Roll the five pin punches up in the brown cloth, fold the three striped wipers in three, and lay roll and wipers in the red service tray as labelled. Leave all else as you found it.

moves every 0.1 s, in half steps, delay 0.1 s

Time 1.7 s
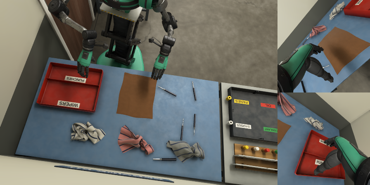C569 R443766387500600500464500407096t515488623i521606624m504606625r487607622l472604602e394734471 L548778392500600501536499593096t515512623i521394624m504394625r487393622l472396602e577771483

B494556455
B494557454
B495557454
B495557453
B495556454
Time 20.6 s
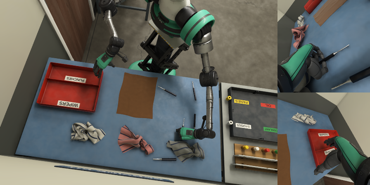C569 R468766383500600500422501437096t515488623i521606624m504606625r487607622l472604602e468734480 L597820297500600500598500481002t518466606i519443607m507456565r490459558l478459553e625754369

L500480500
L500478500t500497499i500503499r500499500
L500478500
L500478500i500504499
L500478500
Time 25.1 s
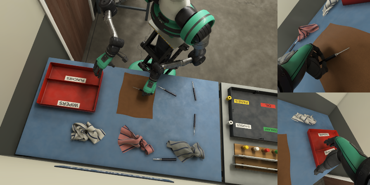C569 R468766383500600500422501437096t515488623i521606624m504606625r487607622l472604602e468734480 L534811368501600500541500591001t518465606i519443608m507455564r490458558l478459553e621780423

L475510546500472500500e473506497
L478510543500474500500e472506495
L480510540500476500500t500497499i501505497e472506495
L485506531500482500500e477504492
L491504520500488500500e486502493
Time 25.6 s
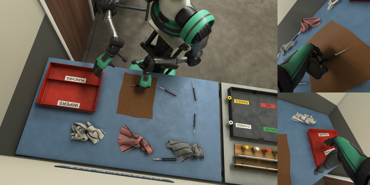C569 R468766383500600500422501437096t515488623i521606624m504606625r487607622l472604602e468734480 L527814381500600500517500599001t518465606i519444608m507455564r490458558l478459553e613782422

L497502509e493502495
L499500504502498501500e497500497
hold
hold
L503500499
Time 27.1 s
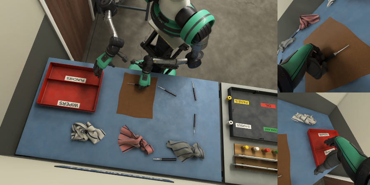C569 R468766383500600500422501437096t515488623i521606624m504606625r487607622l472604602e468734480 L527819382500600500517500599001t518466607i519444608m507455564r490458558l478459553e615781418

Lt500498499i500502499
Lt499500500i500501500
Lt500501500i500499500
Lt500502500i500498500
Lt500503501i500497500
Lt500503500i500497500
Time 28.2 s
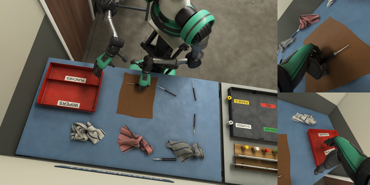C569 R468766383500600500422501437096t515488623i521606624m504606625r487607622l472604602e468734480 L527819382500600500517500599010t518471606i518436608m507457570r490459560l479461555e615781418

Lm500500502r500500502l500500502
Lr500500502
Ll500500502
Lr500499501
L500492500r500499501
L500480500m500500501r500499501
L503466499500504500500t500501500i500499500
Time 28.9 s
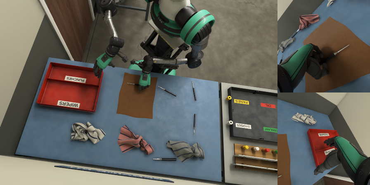C569 R468766383500600500422501437096t515488623i521606624m504606625r487607622l472604602e468734480 L527818382500600500517500599010t518471606i518435608m507457574r490460565l479462559e615781418

L504458495500510500500
L508458482498518499500
L517464464498526499500
L526472443500530500500
L535476432500532500500
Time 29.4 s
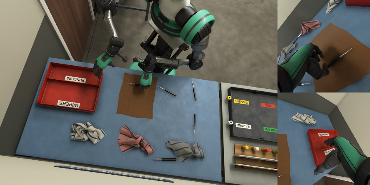C569 R468766383500600500422501437096t515488623i521606624m504606625r487607622l472604602e468734480 L529809379501600499528500596011t518472606i518435608m507457574r490460566l479461559e618780414

L538480428500532500500e564466444
L540486434500532500500
L542488441499532502500
L544492448499532502500
L545492450500532500500
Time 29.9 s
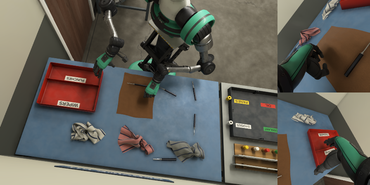C569 R468766383500600500422501437096t515488623i521606624m504606625r487607622l472604602e468734480 L539805361500600500554500584012t518472606i518435608m507457574r490460566l479461559e634771401

L548494453500532500500
L550494454500532500500
L554496455500532500500
L556496454500530500500
L559496457500530500500
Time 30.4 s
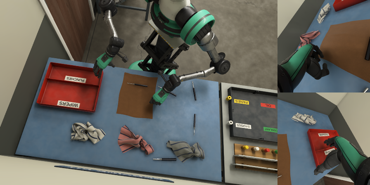C569 R468766383500600500422501437096t515488623i521606624m504606625r487607622l472604602e468734480 L551803349500600500576500565012t518472606i518434608m507457574r490460566l479461559e650756395

L559496457500532500500
L561498458500532500500
L563498460500532500500
L566498462500532500500
L566498462500532500500e506500513
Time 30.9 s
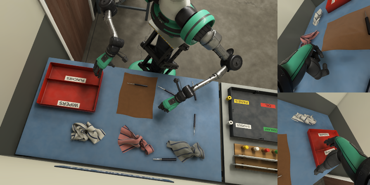C569 R468766383500600500422501437096t515488623i521606624m504606625r487607622l472604602e468734480 L567802338499600500591501541012t518472606i518434608m507457574r490460566l479461559e659742393

L568498464500530500500e499514515
L571500466500528500500
L583500463501526498500
L592502462501524498500
L599504460500522500500
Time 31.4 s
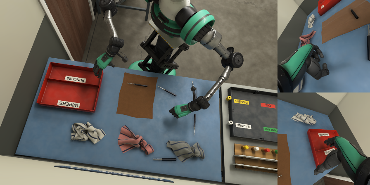C569 R468766383500600500422501437096t515488623i521606624m504606625r487607622l472604602e468734480 L589802327499600500599501515012t518472606i518434608m507457574r490460566l479461559e660742396

L601506461498522499500
L600506463498522499500
L590508466501522498500
L576510471501522498500
L554514479499520497500e492486470
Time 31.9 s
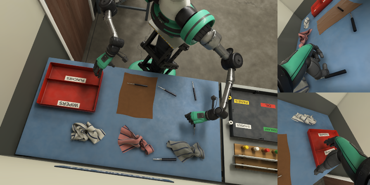C569 R468766383500600500422501437096t515488623i521606624m504606625r487607622l472604602e468734480 L612803319499600500600501498012t518472606i518434608m507457574r490460566l479461559e659742393

L532522488499518497500
L515528495501512498500
L504530499
L500526500
hold
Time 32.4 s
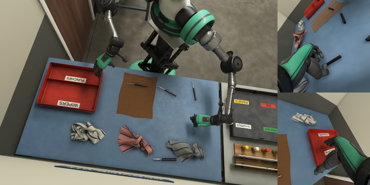C569 R468766383500600500422501437096t515488623i521606624m504606625r487607622l472604602e468734480 L620809316499600500599501485012t518472606i518434608m507457574r490460566l479461559e656741387

hold
hold
hold
L500504500
L500510500
L500518500
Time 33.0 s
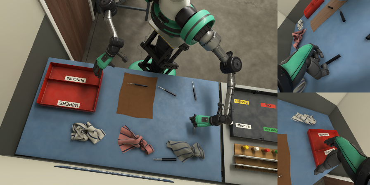C569 R468766383500600500422501437096t515488623i521606624m504606625r487607622l472604602e468734480 L620811316500600500599500485012t518472606i518434608m507457574r490460566l479461559e656742387

L500524500498500499500
L498528499
L500526500
L500520500
L500512500
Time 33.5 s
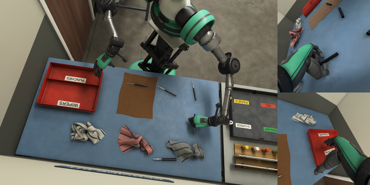C569 R468766383500600500422501437096t515488623i521606624m504606625r487607622l472604602e468734480 L620817316500600500599500485012t518472606i518434608m507457574r490460566l479461559e654744386

L500506500
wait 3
L500500500
hold
L500502500
hold
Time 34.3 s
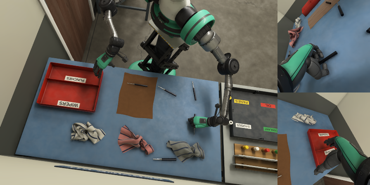C569 R468766383500600500422501437096t515488623i521606624m504606625r487607622l472604602e468734480 L620820316500600499599500485012t518472606i518435608m507457574r490460566l479461559e653745386

L500502500
L500502500
hold
Li499499500
Li499499501
hold
Li499499501
L500502500i499498501
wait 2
Lt500495500i500504501
hold
Li501505500
Lt500498500i501505500
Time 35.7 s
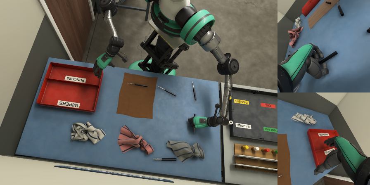C569 R468766383500600500422501437096t515488623i521606624m504606625r487607622l472604602e468734480 L620820316500600499599500485007t518469606i518437608m507457574r490460566l479461559e653745386

Li501505500
L502500501t500498500
Lt500501500i499500500
Lt500499499i500501499m500500499r500500499l500499499
L500502500t500498498i500503498m500500497r500500497l501500497
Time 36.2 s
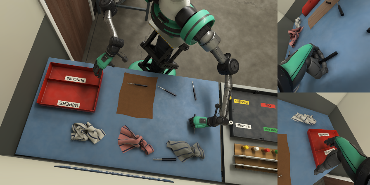C569 R468766383500600500422501437096t515488623i521606624m504606625r487607622l472604602e468734480 L620820316500600500599500485003t518467606i518442607m507457574r490460566l479461559e653745386

Ll501499497
Lt500497499i500504499m500500497r500500497
Lm500500497r500500497l500500498
L500502500m500500497l500500498
Lm500500497r500500497l500500498
hold
Lm500500497r500499498l500499498
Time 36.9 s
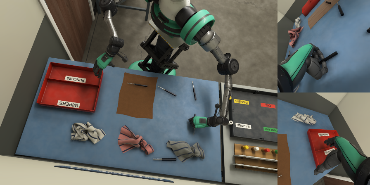C569 R468766383500600500422501437096t515488623i521606624m504606625r487607622l472604602e468734480 L620820316500600499599500485001t517466606i519443607m507456568r490460560l479460554e653745386

hold
hold
Lm500499499r500499499l500499499
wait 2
L502494501
L502486501
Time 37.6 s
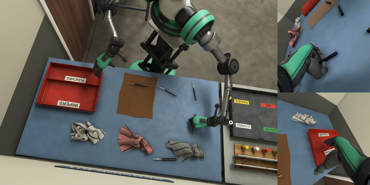C569 R468766383500600500422501437096t515488623i521606624m504606625r487607622l472604602e468734480 L620820316500600499599500485002t517466606i519443607m507456565r490458558l478459552e653745386

L500480500
L498478499t501497499i501504499r499499500
L500478500
L500478500
L499480502t500495499
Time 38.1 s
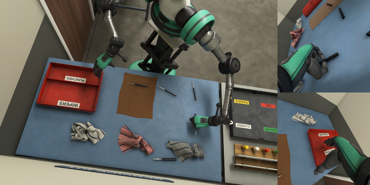C569 R468766383500600500422501437096t515488623i521606624m504606625r487607622l472604602e468734480 L620814316500600499599500485001t518466606i519444608m507456565r490458558l478459552e655743387

L500482500
L500486500
hold
Li501505497
hold
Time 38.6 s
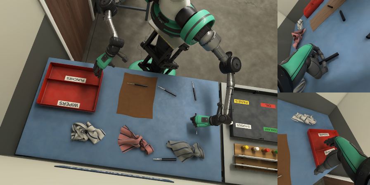C569 R468766383500600500422501437096t515488623i521606624m504606625r487607622l472604602e468734480 L620812316500600499599500485000t518465607i519444608m507456565r490458558l478459552e656742387

L499500502
L492498504500498500500
L481496506500494500500
L464494513500490500500
L451494519500486500500
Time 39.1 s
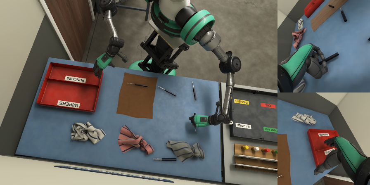C569 R468766383500600500422501437096t515488623i521606624m504606625r487607622l472604602e468734480 L617812317500600499599500488000t518465607i519444608m507456565r490458558l478459552e656743388

L443492524500482500500
L440492526500480500500e512500521
L440492526502482501500
L440492526501482503500
L440494528499482502500
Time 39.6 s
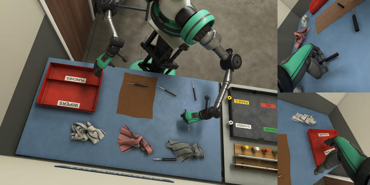C569 R468766383500600500422501437096t515488623i521606624m504606625r487607622l472604602e468734480 L602810323500600500600500503000t518465607i519444608m507456565r490458558l478459552e658744393

L441494528500482500500
L441494528500482500500
L441496530500480500500
L443498531499478502500
L443498531501478503500e503498503
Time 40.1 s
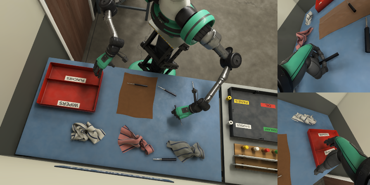C569 R468766383500600500422501437096t515488623i521606624m504606625r487607622l472604602e468734480 L585809331500600500598500522000t518465607i519444608m507456565r490458558l478459552e659745397

L443498531502476501500
L442500533500474500500
L441500535500472500500
L441500536500472500500
L441498536500474500500
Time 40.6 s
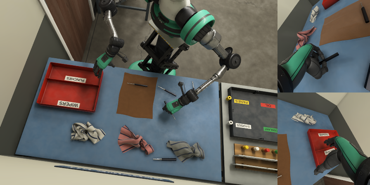C569 R468766383500600500422501437096t515488623i521606624m504606625r487607622l472604602e468734480 L572809338500600500591500542000t518465607i519444608m507456565r490458558l478459552e659746397

L441500536499474502500
L443500537499472502500
L444500540500472500500
L444498540500474500500
L444500538500474500500
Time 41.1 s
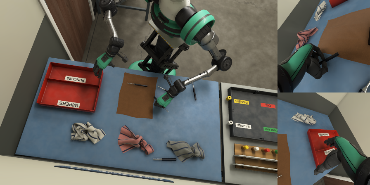C569 R468766383500600500422501437096t515488623i521606624m504606625r487607622l472604602e468734480 L556810348500600500579500562000t518465607i519444608m507456565r490458558l478459552e652757401

L448500539500474500500
L450500540500474500500
L453500539500472500500
L455502539500472500500
L456502540500474500500
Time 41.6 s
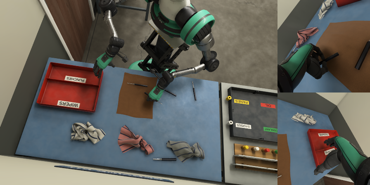C569 R468766383500600500422501437096t515488623i521606624m504606625r487607622l472604602e468734480 L543810358500600500561500579000t518465607i519444608m507456565r490458558l478459552e638770407

L460502541500474500500
L462502542500472500500
L463502546500472500500
L464502549500472500500
L466506548500472500500e450516527
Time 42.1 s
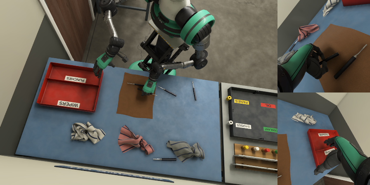C569 R468766383500600500422501437096t515488623i521606624m504606625r487607622l472604602e468734480 L532811369500600500540500592000t518465607i519444608m507456565r490458558l478459552e623779416

L468508542500472500500e458512506
L472510537500474500500e464508494
L479512529500476500500e470506488
L485516520500480500500e479502482
L490520509502488501500e490500480
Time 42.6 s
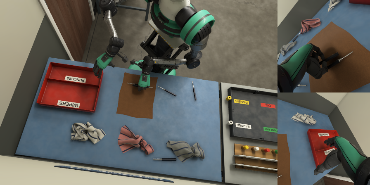C569 R468766383500600500422501437096t515488623i521606624m504606625r487607622l472604602e468734480 L525813378500600500518500598000t518465607i519444608m507456565r490458558l478459552e613782418

L497522503e500498481
L500516500
hold
hold
hold
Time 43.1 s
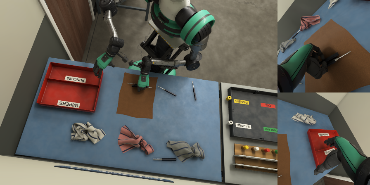C569 R468766383500600500422501437096t515488623i521606624m504606625r487607622l472604602e468734480 L524817379500600500514500599000t518465607i519444608m507456565r490458558l478459552e612781414

hold
Lt500498499i500503498
Lt501500500i500501500
Lt500501500i500499500
Lt500502500i500498500
Lt500503501i500497500
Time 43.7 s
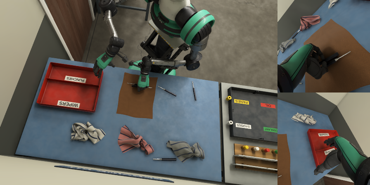C569 R468766383500600500422501437096t515488623i521606624m504606625r487607622l472604602e468734480 L524817379500600500514500599001t518465606i519443609m507456565r490458558l478459552e612781414

Lt500504502i500497500
Lt500506502i499495500m500501504r500501502l500501502
Lt500507501i499496499m500500506r500502504l500500503
Lt499506501m500500506r501502504l500500504
Lt499504500m499500505r501502504l500500503
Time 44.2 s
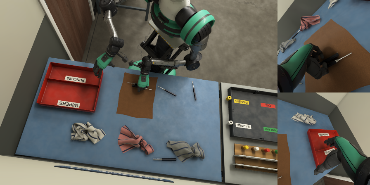C569 R468766383500600500422501437096t515488623i521606624m504606625r487607622l472604602e468734480 L524817379500600500514500599010t518471607i518437608m507456570r490459560l478459554e612781414

Lt499503500r500501503
Lm500500502r500500504l501501503
Lt500501500l501502503
Lm500500501l500500501
Lt500500499l500501501
